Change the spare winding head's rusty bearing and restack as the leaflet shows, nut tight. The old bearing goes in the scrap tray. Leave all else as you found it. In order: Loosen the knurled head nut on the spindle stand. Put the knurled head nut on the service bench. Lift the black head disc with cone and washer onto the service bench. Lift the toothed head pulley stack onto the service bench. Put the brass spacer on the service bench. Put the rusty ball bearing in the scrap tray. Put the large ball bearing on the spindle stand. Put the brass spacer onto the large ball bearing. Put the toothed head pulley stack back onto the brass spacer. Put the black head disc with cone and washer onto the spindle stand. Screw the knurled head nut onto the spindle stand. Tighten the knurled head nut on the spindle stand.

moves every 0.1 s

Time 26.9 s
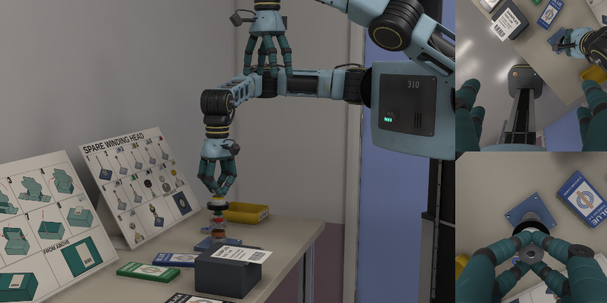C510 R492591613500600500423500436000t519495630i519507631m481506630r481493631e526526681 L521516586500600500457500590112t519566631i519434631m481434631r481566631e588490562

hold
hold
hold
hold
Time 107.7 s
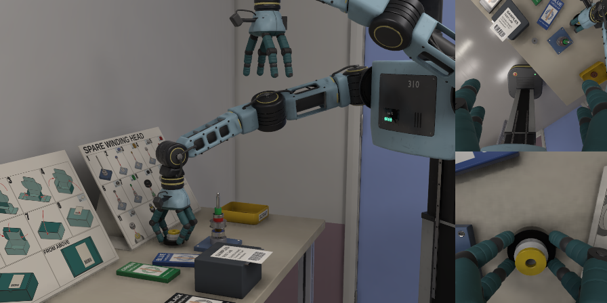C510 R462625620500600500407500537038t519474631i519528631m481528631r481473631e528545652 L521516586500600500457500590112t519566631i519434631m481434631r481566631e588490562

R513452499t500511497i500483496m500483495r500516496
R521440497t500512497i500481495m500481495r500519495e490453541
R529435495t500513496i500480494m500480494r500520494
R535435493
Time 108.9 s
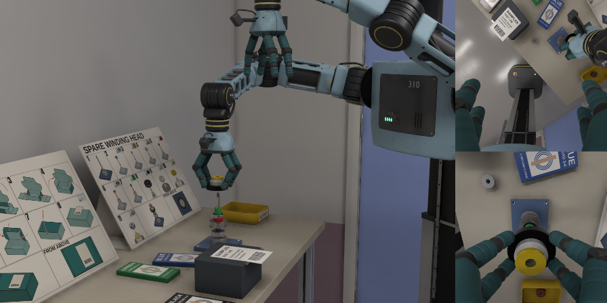C510 R492587613499600500407499537037t519474631i519528631m481528631r481473631e527517680 L521515586500600500457500590112t519566631i519434631m481434631r481566631e588490562

hold
hold
hold
R502500499
R502502499
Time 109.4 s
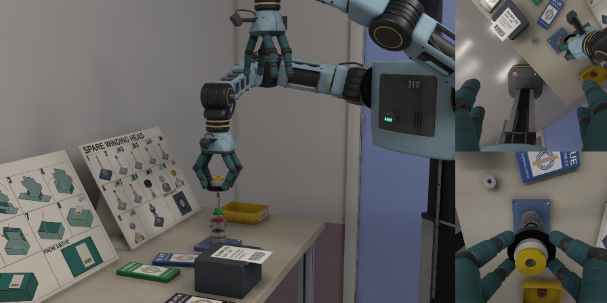C510 R492587613500600500407500537037t519474631i519528631m481528631r481473631e527517679 L521515586500600500457500590112t519566631i519434631m481434631r481566631e588490562

R502506499
R502509499
R501514500
R501518500
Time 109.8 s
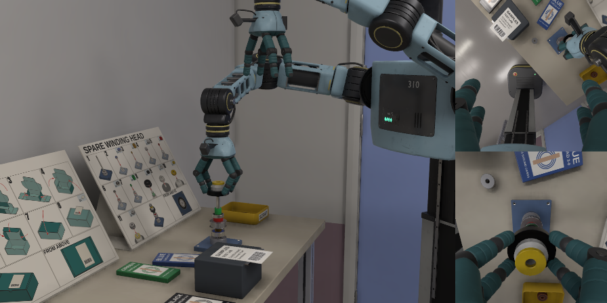C510 R492591612500600500407500537037t519474631i519528631m481528631r481473631e527518679 L521516586500600500457500590112t519566631i519434631m481434631r481566631e588490562

R502521500
R502521500e498506494
R502518500
R502513500
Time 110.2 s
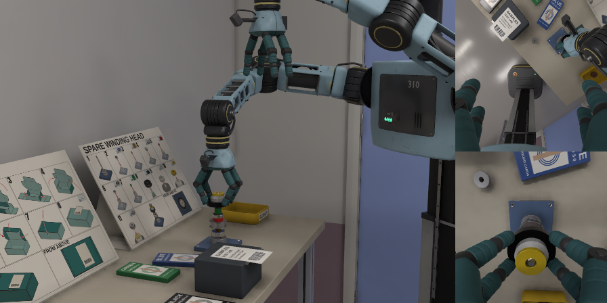C510 R492598612500600500407500537037t519474631i519528631m481528631r481473631e526520678 L521516586500600500457500590112t519566631i519434631m481434631r481566631e588490562

hold
R502502500
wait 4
R501499500
hold
hold
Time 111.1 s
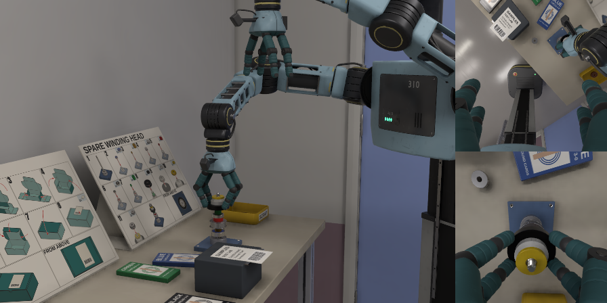C510 R492599612500600500407500537037t519474631i519528631m481528631r481473631e526521677 L521516586500600500457500590112t519566631i519434631m481434631r481566631e588490562

R501500500t499509498i501485496m501485496r501515496
R501500500500499500500t500503499i500495499m500495499r500505499
Rt500499500i500501500m500501500r500499500
R501498499500500500500t500497500i500503500m500503500r500497500
R501489499500500500500t500495500i500505500m500505500r500495500
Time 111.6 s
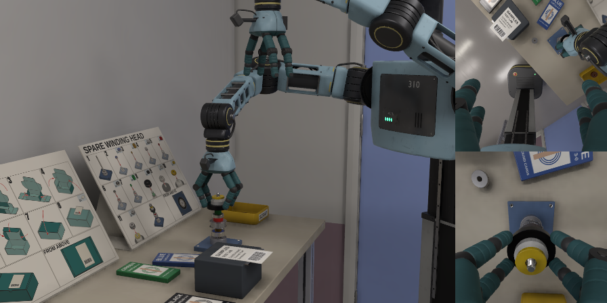C510 R492599612500600500407500537042t519471631i519530631m481530631r481471631e526521677 L521516586500600500457500590112t519566631i519434631m481434631r481566631e588490562

R502478497500499500500t500491500i500509500m500508500r500492500
R507467487500494500500i500506500r500492500
R514464475500488500500t500495500m500504500r500495500
R520480462501482500500t500499500r500498500
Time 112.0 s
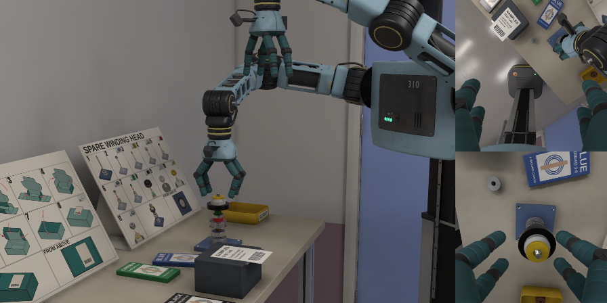C510 R494590608500600500404500529056t519464631i519536631m481536631r481464631e526518676 L521515586500600500457500590112t519566631i519434631m481434631r481566631e588490562

R524503454500478500500
R524529452500475500500
R522545455500473500500
R520556461500472500500
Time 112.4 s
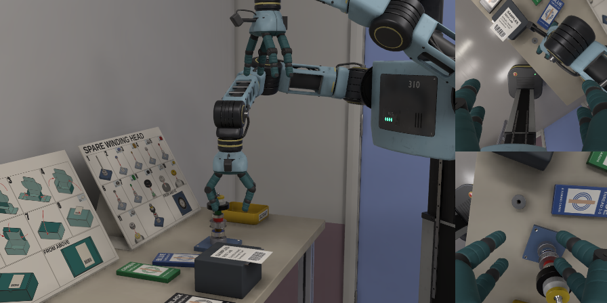C510 R501598593500600501400500502056t519464631i519536631m481536631r481464631e525521664 L521516586500600500457500590112t519566631i519434631m481434631r481566631e588490562

R519559466499474500500
R516552472499480501500e504528465
R513541478499486501500
R509525486
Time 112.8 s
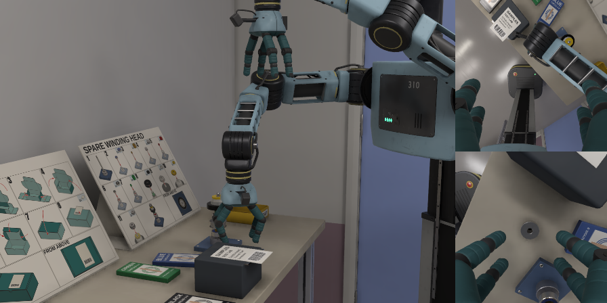C510 R505615584500600501402501480056t519464631i519536631m481536631r481464631e526530652 L521516586500600500457500590112t519566631i519434631m481434631r481566631e588490562

R505513493
hold
hold
hold
hold
